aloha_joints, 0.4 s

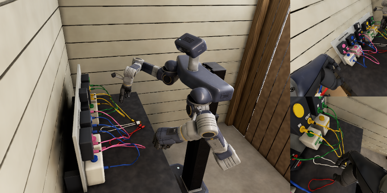R joints 47 95 -76 110 83 -110 164, 444 -198 251, 29 37 -88, -11 -90 -41, 24, tips 15 28 124, 23 66 126, 6 66 125, -10 40 66, -21 39 59. L joints 88 80 -34 84 108 -105 -20, 367 438 407, 12 -25 -96, -88 43 -22, 12, tips 15 -28 124, 16 -66 125, 6 -44 75, -10 -40 66, -21 -39 59. Torso joints 601. Base. Camera 602 1031 1014, -23 -83 -51, -97 25 2
[1.536, 1.403, -0.591, 1.462, 1.886, -1.834, -0.342, 0.13, 0.015, -0.028, 0.124, 0.016, -0.066, 0.125, 0.006, -0.044, 0.075, -0.010, -0.040, 0.066, -0.021, -0.039, 0.059, 0.823, 1.653, -1.327, 1.914, 1.456, -1.916, 2.860, 0.25, 0.015, 0.028, 0.124, 0.023, 0.066, 0.126, 0.006, 0.066, 0.125, -0.010, 0.040, 0.066, -0.021, 0.039, 0.059, 0.601, 0.000, 0.000, 0.000]

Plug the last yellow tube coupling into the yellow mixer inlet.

[1.536, 1.404, -0.591, 1.461, 1.886, -1.834, -0.342, 0.13, 0.015, -0.028, 0.124, 0.015, -0.066, 0.125, 0.006, -0.044, 0.075, -0.010, -0.040, 0.066, -0.021, -0.039, 0.059, 0.921, 1.718, -1.455, 1.923, 1.437, -1.729, 2.610, 0.25, 0.015, 0.027, 0.124, 0.023, 0.067, 0.126, 0.006, 0.066, 0.125, -0.010, 0.041, 0.066, -0.021, 0.039, 0.059, 0.601, 0.000, 0.000, 0.000]
